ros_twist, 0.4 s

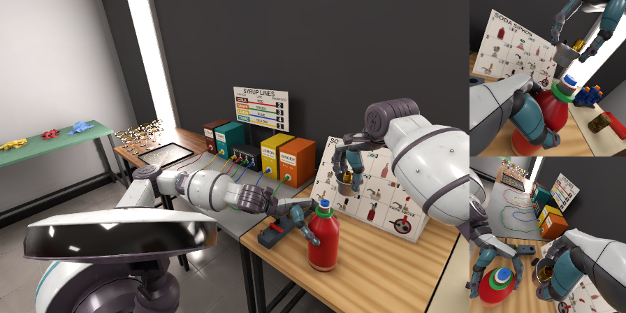R 783 -23 1144, 0 0 -100, 56 83 0, 65, tips 22 13 153, 31 98 154, 5 99 154. L 688 -10 987, 0 -87 -49, -100 0 1, 84, tips 21 -6 153, 29 -109 155, 5 -112 154. Base. Camera 117 -340 1577, 55 72 -43, 76 -65 -11

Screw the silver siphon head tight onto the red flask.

right_twist: {linear: {x: -0.167, y: 0.033, z: 0.076}, angular: {x: 0.01, y: 0.01, z: -0.62}}
right_gripper: {position: 0.051}
right_thumb: {thumb_x: 0.000, thumb_y: 0.000, thumb_z: 0.000}
right_index: {index_x: 0.000, index_y: 0.000, index_z: 0.000}
right_middle: {middle_x: 0.000, middle_y: 0.000, middle_z: 0.000}
left_twist: {linear: {x: 0.000, y: 0.000, z: 0.000}, angular: {x: 0.00, y: 0.00, z: 0.00}}
left_gripper: {position: 0.069}
left_thumb: {thumb_x: 0.000, thumb_y: 0.000, thumb_z: 0.000}
left_index: {index_x: 0.000, index_y: 0.000, index_z: 0.000}
left_middle: {middle_x: 0.000, middle_y: 0.000, middle_z: 0.000}
cmd_vel: {linear: {x: 0.000, y: 0.000}, angular: {z: 0.000}}
